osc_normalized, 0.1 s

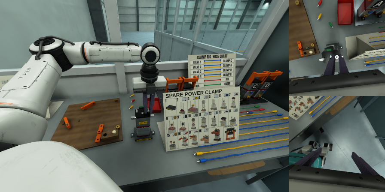R 259 -310 327, 0 0 -100, 0 -100 0, 128. L 441 247 196, 0 0 -100, 70 -71 0, 15. Base. Head 36 36. Camera 140 51 539, 65 48 -59, 59 -81 0

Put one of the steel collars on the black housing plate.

[0.000, 0.000, 0.000, 0.000, 0.000, 0.000, -1.00, 0.000, 0.000, 0.002, 0.000, 0.000, 0.000, 0.53, 0.000, 0.000, 0.000, 0.000, 0.000]
